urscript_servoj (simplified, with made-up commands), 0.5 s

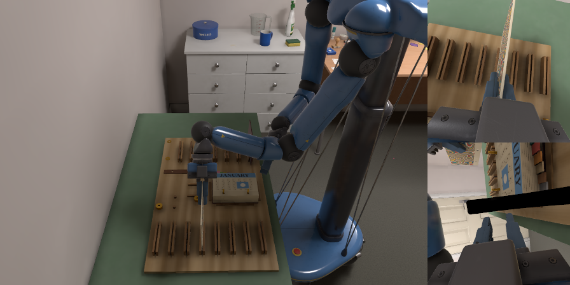R joints -55 -15 106 31 -21 44, 311 193 93, 38 88 -30, 8 -35 -93, 26. L joints 4 20 93 -42 -104 71, 548 395 144, 1 65 -76, 100 -1 0, 6. Torso joints 688. Base. Camera 525 1143 973, -1 -79 -62, -100 2 0
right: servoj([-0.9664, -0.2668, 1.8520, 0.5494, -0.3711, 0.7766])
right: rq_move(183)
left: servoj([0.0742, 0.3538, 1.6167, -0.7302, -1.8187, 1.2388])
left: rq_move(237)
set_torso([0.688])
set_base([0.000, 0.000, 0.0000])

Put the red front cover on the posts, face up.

right: servoj([-0.5564, -0.4547, 2.2710, 0.7483, -1.1023, 0.0244])
left: servoj([-0.1669, 0.0616, 1.8361, -1.0529, -1.7378, 0.7863])
left: rq_move(254)
set_base([0.000, 0.000, -0.0001])
